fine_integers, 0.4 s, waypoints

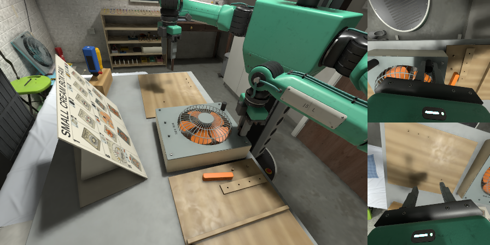R 454 -327 1017, 0 0 -100, -8 100 0, 58. L 431 137 899, 0 0 -100, 50 87 0, 18. Base. Camera 882 344 1302, -48 -57 -66, -81 59 8
45366,-32689,101650,-1211,31387,-34,5783,43149,13652,89854,8151,30305,-7,1832,0,0,0

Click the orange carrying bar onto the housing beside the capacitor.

45359,-32697,101623,-1211,31388,-33,5783,43137,13649,90153,8158,30329,-12,2832,3,-2,-1
